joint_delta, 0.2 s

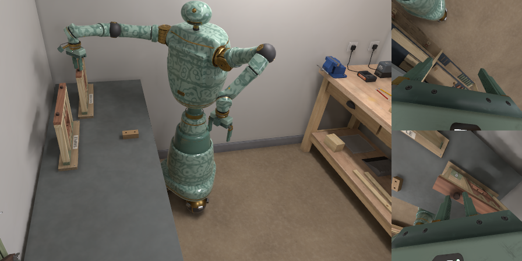R joints 98 49 -81 59 131 -128 -135, 557 -438 1149, -1 0 -100, 17 -98 0, 28. L joints -17 124 -16 126 111 -47 46, 310 422 1007, 0 0 -100, 1 100 0, 110. Torso joints 402. Base. Camera 1450 1154 2021, -63 -49 -60, -65 75 7

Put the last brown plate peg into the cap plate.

R529517488543543465552540 L501500499501499500500500 B500500500
